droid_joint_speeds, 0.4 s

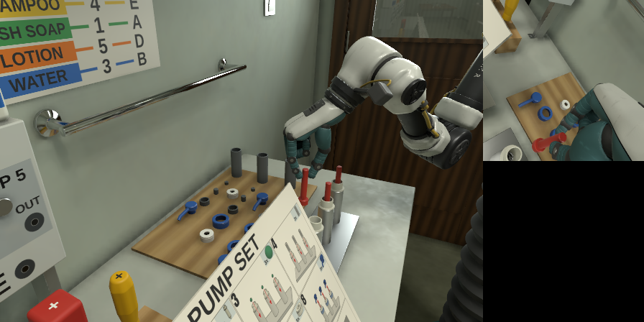R joints 17 11 116 -10 -100 31, 465 -335 218, 1 0 -100, 81 -58 1, 2, tips 15 33 124, 16 56 125, 7 45 63, -10 42 56, -22 42 51. Torso joints 374. Base. Camera 891 59 515, -53 -73 -43, -81 59 -3

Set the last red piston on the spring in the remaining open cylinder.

[-0.06, -0.22, -0.02, -0.19, 0.09, -0.07, 1.00, 0.000, 0.000, 0.000, 0.000, 0.000, 0.000, 0.000, 0.000, 0.000, 0.000, 0.000, 0.000, 0.000, 0.000, 0.000, 0.000, 0.000, 0.000, 0.000]
